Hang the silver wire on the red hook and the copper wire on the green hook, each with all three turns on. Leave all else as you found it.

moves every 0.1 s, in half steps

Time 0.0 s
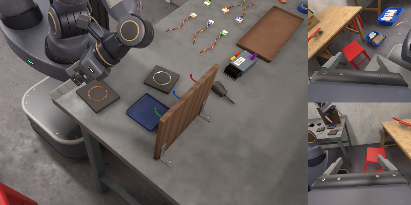C552 R328628409565548441433499426110e328563501 L448632365422560483506535594110e456558431

R500498503 L500498503
L503500503500498500500
L507500504501494501495
R501500501 L514502509501486504500
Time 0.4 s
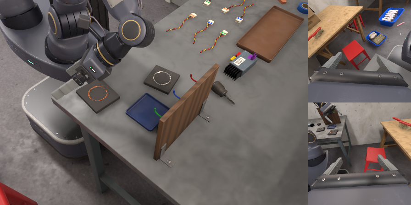C552 R328628410565548441433499426110e328563501 L449632366422559481503534594105e456558432

L524506513503476506491
L530508516504470507500
L534508517504466507495
L534508517504466507500
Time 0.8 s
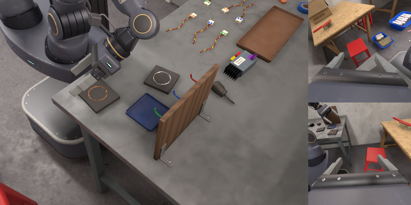C552 R328628409565548441433499426110e328563501 L456634369425556465480531593096e454557434

L535510519506464509495
L535510519506464509500
L537510517506466509496
L537510517506466509500
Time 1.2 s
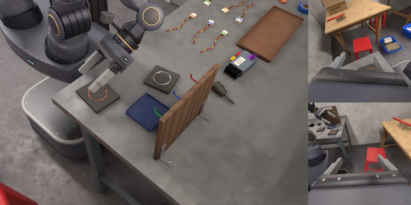C552 R328628410565548441433499426110e328563501 L463636372433553449455525585087e451557435

L537510517506464509495
L535510519504464507500
L535510519504464507495
L535510519506464509500
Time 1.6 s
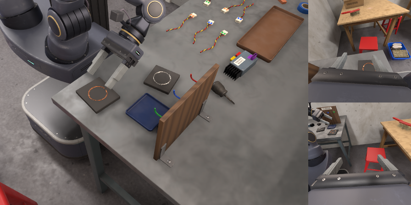C552 R328628410565548441433499426110e328563501 L471639376445551434432519571077e449557436

L537510517506464509496
L535510516506466509500
L535508516506464509495
L535510519506464509500
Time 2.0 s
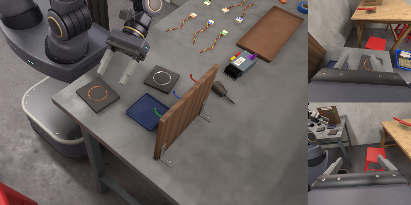C552 R328628410565548441433499426110e328563501 L478641379461551424415512551068e447556436

L535510519504464507495
L537510517504464507500
L534510517506466509496e489500494
L534510517506466509500
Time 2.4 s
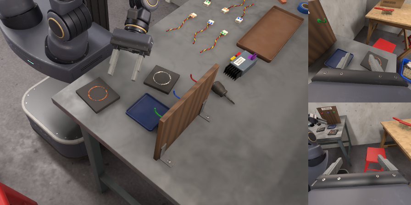C552 R328628410565548441433499426110e328563501 L486643383479552418404504528059e445556435

L535510516506464509495
L537510517506464509500
L537510517506464509496
L534510517504464507500
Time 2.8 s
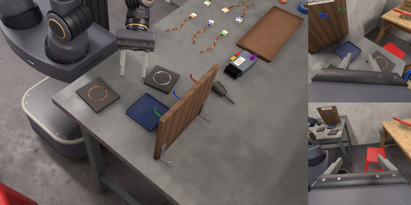C552 R328628410565548441433499426110e328563501 L493646386497555416400497501050e442556436

L534508517504464507495
L535510519506464509500
L537510517506466509495
L537510517506464509500
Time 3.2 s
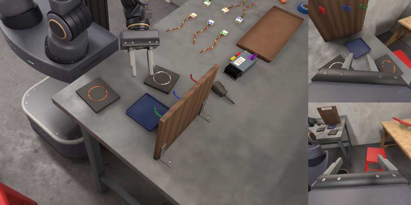C552 R328628410565548441433499426110e328563501 L501648389515558420403492476040e439556436

L537510517506464509496
L537510517506464509500
L534510517506464509495
L535510519506464509500
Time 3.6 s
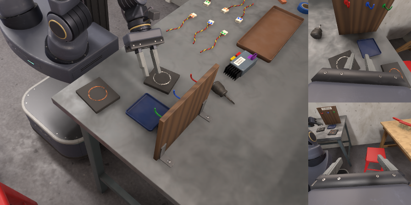C552 R328628410565548441433499426110e328563501 L508650393532563429414487450031e437556437

L537508517504464507496e492500494
L535508516504466507500
L532510516504468507500
L524506513504476504500
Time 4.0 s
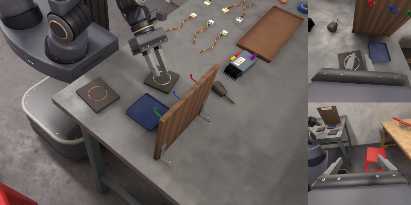C552 R328628410565548441433499426110e328563501 L515652396544567440429485431027e436556436

L517504509503484503500
L508502506501490501500
hold
hold
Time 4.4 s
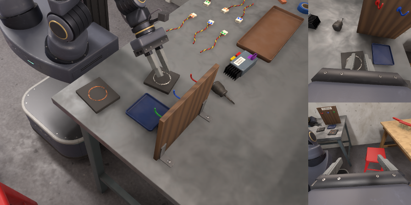C552 R328628410565548441433499426110e328563501 L517653397547568444434485427027e436556436

L500498500500500500497
L503504497
L506510494
L509518489500502500494
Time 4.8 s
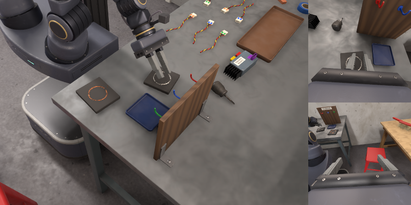C552 R328628410565548441433499426110e328563501 L517654396547568444434485427018e438556436

L510524485500502500491
L510526485
L509522489
L506516494
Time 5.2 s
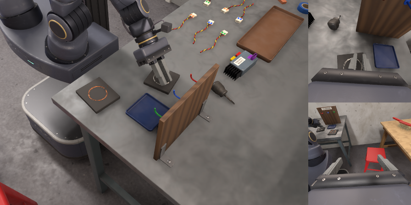C552 R328628410565548441433499426110e328563501 L519659393546568443433485427015e445557432

L504510496
hold
hold
hold
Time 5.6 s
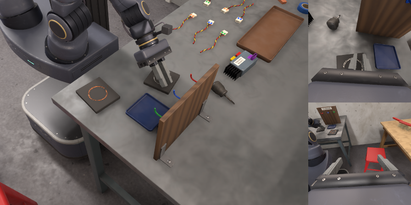C552 R328628410565548441433499426110e328563501 L520660392547568443433485427015e447557431

L500500503499500501485
hold
L501500501501500501500
hold
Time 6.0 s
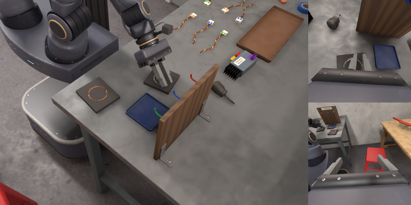C552 R328628410565548441433499426110e328563501 L520660393546569444433485427011e447557431

L500500500500500500500
hold
hold
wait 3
L500494503499498501500
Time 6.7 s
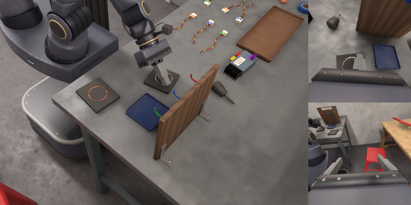C552 R328628410565548441433499426110e328563501 L520660392546568443433485427000e447557431

L500488503494496503500
L501478501487490507500
L501470501484486510500
L501466501480482511500
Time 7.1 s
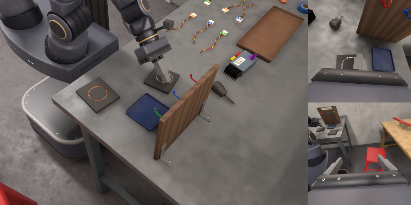C552 R328628410565548441433499426110e328563501 L520656393547566441439476424000e444556433

L501468501476480512500
L503472500473480515500
L503472497474480517500
L503474497476480515500
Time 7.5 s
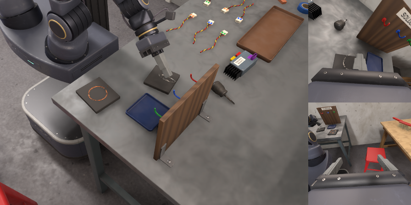C552 R328628410565548441433499426110e328563501 L520650392549560437454456423000e440556436

L501474499474480514500e486500503
L503474500473480515500
L503474500474478517500
L503476497476478515500
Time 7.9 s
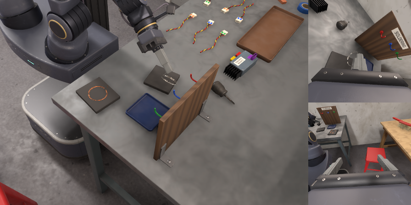C552 R328628410565548441433499426110e328563501 L520645392552554434472438427000e437556437

L503476497477478514500
L504476496480476514500
L506476494481474515500
L506478494483472517500
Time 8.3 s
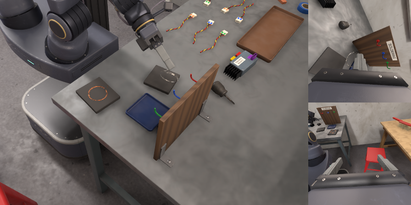C552 R328628410565548441433499426110e328563501 L521640391558550436492425434000e432556441

L507478493484472515500
L507478493484472515500
L509478494484472515500
L509478494484470515500
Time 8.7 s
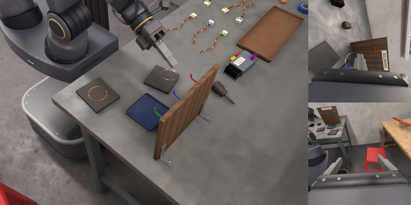C552 R328628410565548441433499426110e328563501 L522635389565550443514418444000e428557446

L507478493484470515500
L506480494486472514500
L507480496487472515500
L509478494486472517500
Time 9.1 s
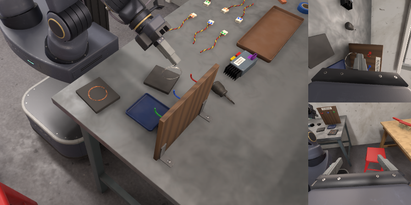C552 R328628410565548441433499426110e328563501 L524631388571552452534416458000e426557448

L509478492484472515500
L507478493484470515500
L507478493484470515500
L506480494486474514500
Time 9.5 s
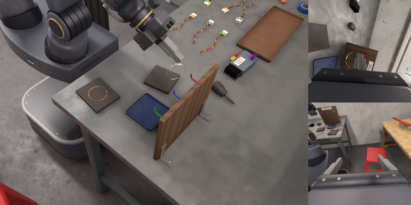C552 R328628410565548441433499426110e328563501 L525626386574556462551417478000e426557449

L506484494487478513500e510500504
L504488496490484510500e510500504
L504492499494490506500
hold
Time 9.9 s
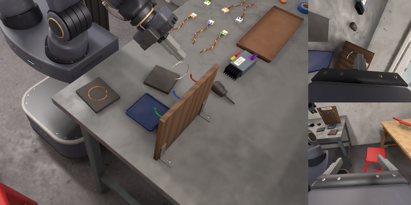C552 R328628410565548441433499426110e328563501 L526624385574558467559420490000e427557449

L501498501499498501500
hold
hold
hold
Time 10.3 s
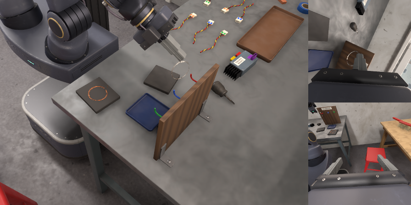C552 R328628410565548441433499426110e328563501 L526623385574559467559420491000e427557449

hold
L503498503
hold
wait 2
L504500499
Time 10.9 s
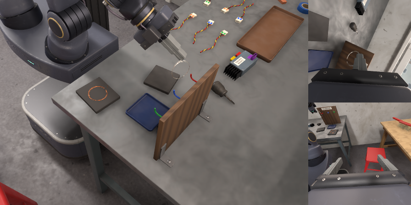C552 R328628410565548441433499426110e328563501 L526623385574559467559420491000e428557449

L510500496
L517500489
L524500485
L530500479
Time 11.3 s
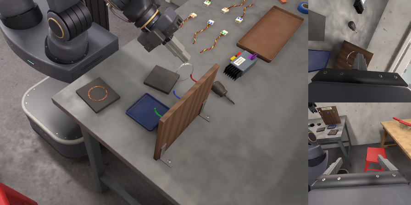C552 R328628410565548441433499426110e328563501 L529623382574559467559420491000e431556446

L533502476
L533504476500500500500
L530508482
L523514489
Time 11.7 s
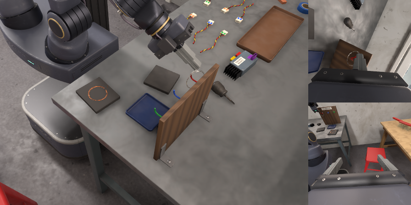C552 R328628410565548441433499426110e328563501 L536625377574559468560420491000e438556440

L516520496
L510524502500500500500
L506524506
L503518506
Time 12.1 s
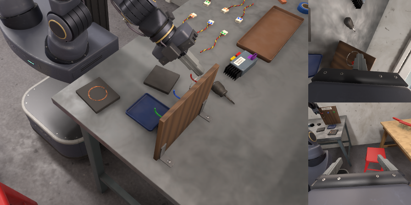C552 R328628410565548441433499426110e328563501 L539629377574559468559420491000e440556435

L501510504
L500504503
hold
L501500501
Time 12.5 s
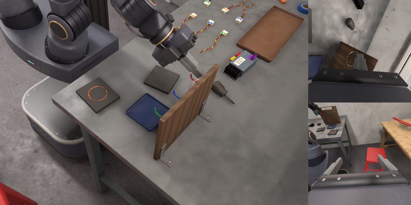C552 R328628410565548441433499426110e328563501 L539631377574559468559420491000e440556434

L501500501
hold
L500498503500500500513
hold
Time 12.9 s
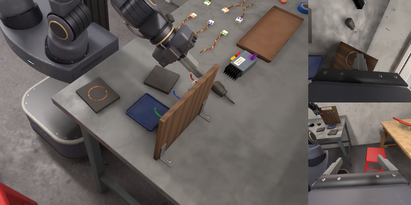C552 R328628409565548441433499426110e328563501 L539631377574559468559420491000e440556434

hold
hold
hold
hold
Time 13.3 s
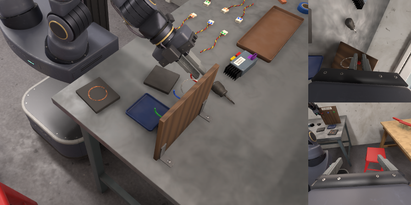C552 R328628410565548441433499426110e328563501 L539631377574559468559420491013e440556434

hold
hold
hold
L494496503
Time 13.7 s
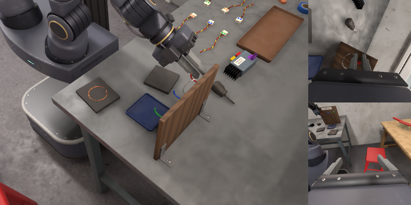C552 R328628410565548441433499426110e328563501 L539631377574559468559420491013e440556434

L489492506
L479486510501502499500
L470482512503504497500
L462482512504510493500
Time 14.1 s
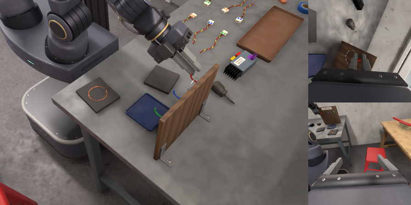C552 R328628409565548441433499426110e328563501 L534628379574558467558420489013e436556438

L457490511507518490503
L455498511510524485500
L453502509513528482505
L456504509513530482500
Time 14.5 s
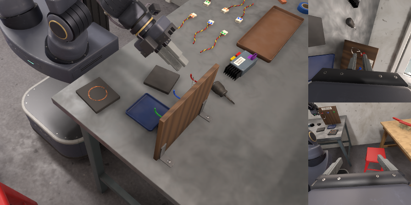C552 R328628410565548441433499426110e328563501 L525627381574553459547415475018e425557442

L457506508513530482500
L462510507513530482500e458510494
L466512505514530480500e468508490
R501498501 L473512507513530482500e478506486
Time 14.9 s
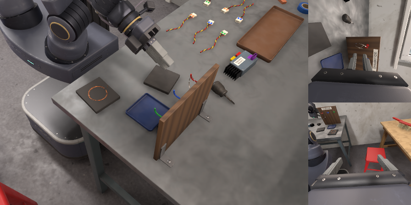C552 R328628410565548441433499426110e328563501 L516629382571547448527413458018e416559441

L476514507513530482500e483506483
L476514504513530482500e497502497
L476514504513530482503e506498506
L477514505513530482500
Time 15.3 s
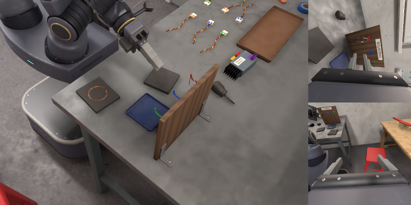C552 R328628410565548441433499426110e328563501 L511632383565543437504416446018e414560440

L476516507513530482500e511496506
L474514505513530482500e515496516
L476514504513530482500
L476514504514530480500
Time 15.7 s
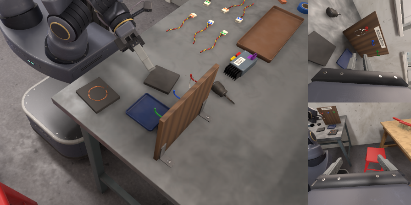C552 R328628410565548441433499426110e328563501 L505635384556542428480423440021e416559441

L474516505514530480500
L476514507513530482500
L477514505513530482500
L476514504513530482500
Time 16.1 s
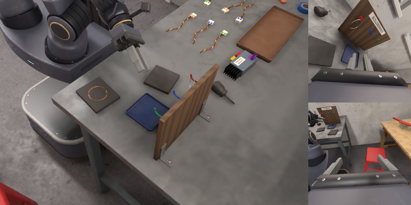C552 R328628410565548441433499426110e328563501 L500638385545542421456434439021e420558440

L476514504513530482500
L474514505513530482500
L474514505514530480503
L476514504514530480500
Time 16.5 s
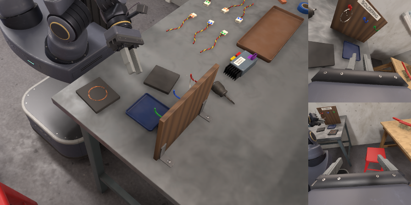C552 R328628410565548441433499426110e328563501 L494642386533545417434448446021e423557439

L477514505513530482500
L474514505513530482500
L474514505513530482500e507498490
L474514505514530480500
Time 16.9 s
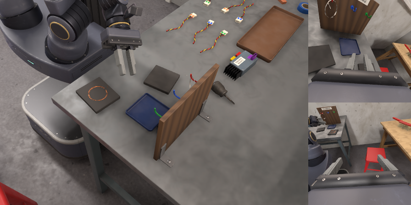C552 R328628410565548441433499426110e328563501 L489645387521549416417463458024e425557438

L477514505514530483500
L476512504513530482500
L476512504513530482500
L474514505514530480500
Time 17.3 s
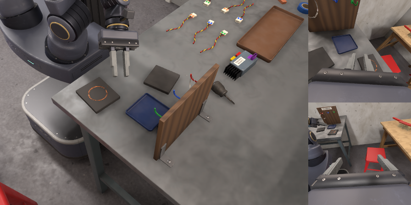C552 R328628410565548441433499426110e328563501 L483648387510556417406479475024e425557438

L476514507514530480500
L474514505513530482500
L476512504513530482503
L477512505511528483500
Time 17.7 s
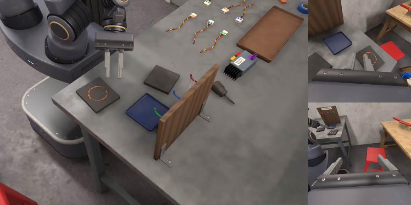C552 R328628410565548441433499426110e328563501 L478651388501563422400495495024e424557440

L480512505511524486500
L486508503509518489500
L491504503506512492500
Le497500494
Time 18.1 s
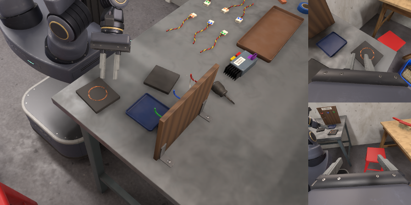C552 R328628410565548441433499426110e328563501 L474652389496568427400504509027e422557441

hold
L500500500
hold
L500500500500500500497
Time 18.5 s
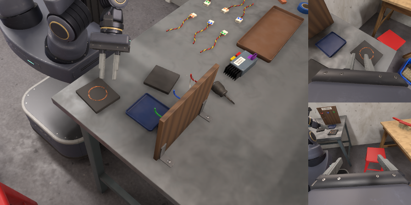C552 R328628410565548441433499426110e328562501 L474653389496568427401504510027e422557440

L500504497
L500510494
L499518487
L497522483499500501491
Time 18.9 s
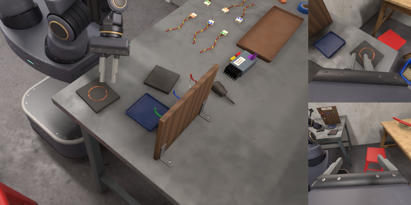C552 R328628410565548441433499426110e328562501 L474655387496568427401504510017e425557440

L497524483
L500522486
L500514492
L500508494
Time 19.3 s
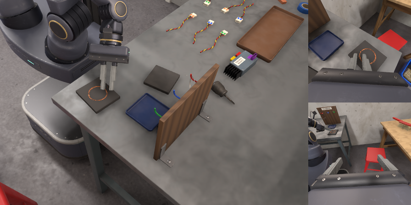C552 R328628409565548441433499426110e328562501 L473659384495568427401504510015e432556438

hold
hold
hold
L500500503500500500485
hold
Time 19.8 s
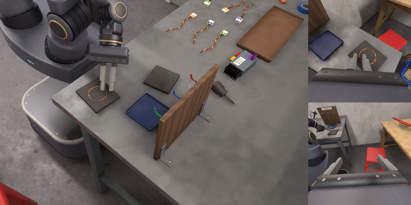C552 R328628410565548441433499426110e328562501 L473660384495568427401504510014e433556438

hold
hold
hold
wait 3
L501494501
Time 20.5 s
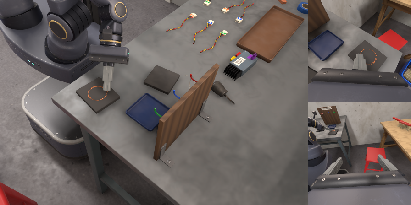C552 R328628410565548441433499426110e328562501 L473660384495568427401504510000e433556438

L501486501
L501474499
L504464496500498503500
L510452490497490506500
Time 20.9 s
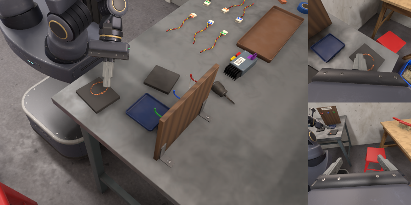C552 R328628410565548441433499426110e328562501 L474654383495568427400502508000e427556441

L516444485494484508500e448510512
L521438476493478513500
L527440468491474517500
L534444458489472517500
